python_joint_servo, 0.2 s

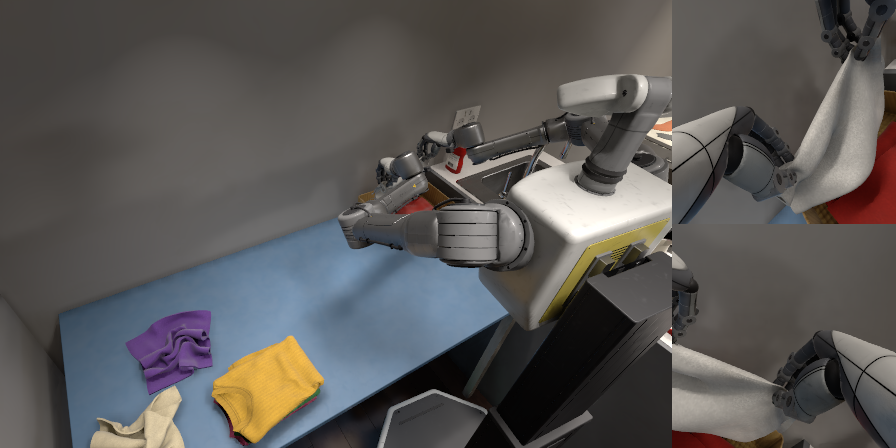R joints 71 54 -98 86 15 -24 89, 799 -212 266, 26 8 -96, 92 29 27, 0, tips 18 46 132, 25 62 135, 6 62 135, -11 56 131. L joints 52 17 -63 79 8 -66 70, 755 -32 217, 21 -2 -98, -97 10 -21, 7, tips 17 -42 133, 25 -65 136, 7 -65 135, -11 -59 132. Torso joints 906. Base. Camera -290 688 1081, 68 -33 -66, -40 -92 5
right.servo_j([1.239, 0.949, -1.705, 1.502, 0.266, -0.425, 1.559])
right.gripper.move(0.000)
right.move_thumb(0.018, 0.046, 0.132)
right.move_index(0.025, 0.062, 0.135)
right.move_middle(0.006, 0.062, 0.135)
right.move_ring(-0.011, 0.056, 0.131)
left.servo_j([0.911, 0.291, -1.100, 1.373, 0.137, -1.145, 1.230])
left.gripper.move(0.007)
left.move_thumb(0.017, -0.042, 0.133)
left.move_index(0.025, -0.065, 0.136)
left.move_middle(0.007, -0.065, 0.135)
left.move_ring(-0.011, -0.059, 0.132)
torso.move(0.906)
base.move(0.000, 0.000, 0.000)

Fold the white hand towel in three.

right.servo_j([1.268, 0.950, -1.714, 1.632, 0.283, -0.551, 1.582])
right.move_thumb(0.020, 0.065, 0.123)
right.move_index(0.022, 0.047, 0.129)
right.move_middle(0.007, 0.055, 0.132)
right.move_ring(-0.011, 0.057, 0.131)
left.servo_j([0.853, 0.379, -1.076, 1.543, 0.140, -1.225, 1.218])
left.gripper.move(0.000)
left.move_thumb(0.019, -0.064, 0.123)
left.move_index(0.022, -0.049, 0.130)
left.move_middle(0.006, -0.056, 0.132)
